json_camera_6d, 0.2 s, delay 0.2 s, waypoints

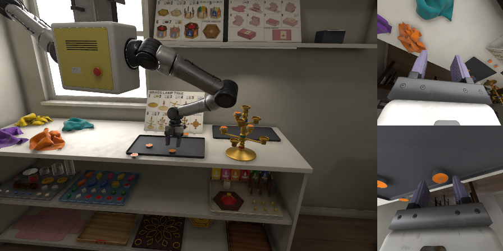R -88 105 1195, -10 99 11, 94 13 -30, 52. L -739 -321 1380, -2 94 35, 95 -10 30, 52. Base. Camera 570, 1 -94 -35
{"right": {"position": [-0.088, 0.105, 1.195], "rotation": [0.313, -0.072, 0.947, 0.945, 0.127, -0.303], "gripper": 0.052}, "left": {"position": [-0.739, -0.321, 1.380], "rotation": [-0.314, -0.337, 0.888, 0.949, -0.096, 0.299], "gripper": 0.052}, "base": [0.000, 0.000, 0.000]}

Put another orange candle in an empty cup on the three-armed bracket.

{"right": {"position": [-0.088, 0.113, 1.198], "rotation": [0.325, -0.069, 0.943, 0.940, 0.132, -0.314], "gripper": 0.052}, "left": {"position": [-0.739, -0.321, 1.381], "rotation": [-0.314, -0.337, 0.888, 0.949, -0.097, 0.299], "gripper": 0.052}, "base": [0.000, 0.000, 0.000]}
